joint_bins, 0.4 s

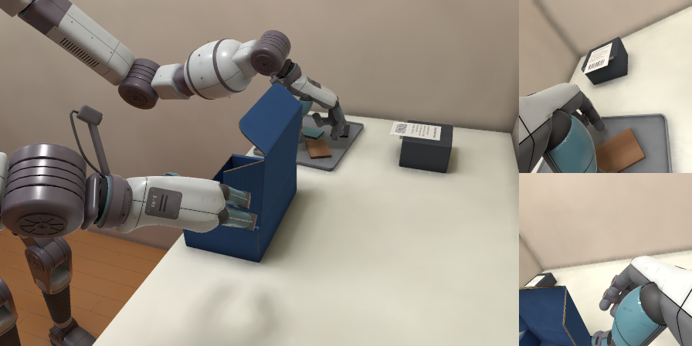R joints 95 35 -88 81 103 -24 34, 846 37 986, -16 75 -64, 98 22 1, 34, tips 22 30 153, 30 85 155, 6 85 154. L joints 42 31 3 89 10 -80 32, 760 552 844, 1 0 -100, -80 -61 0, 44, tips 19 -13 151, 21 -102 152, 9 -54 93. Torso joints 496. Base. Camera 1195 -364 1370, -48 70 -53, 84 54 -5

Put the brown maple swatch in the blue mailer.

128 128 128 128 128 128 128 72 128 128 128 128 128 128 128 128 128 125 126 128 123 126 136 129 95 128 128 128 128 128 128 128 128 128 128 128 128 128
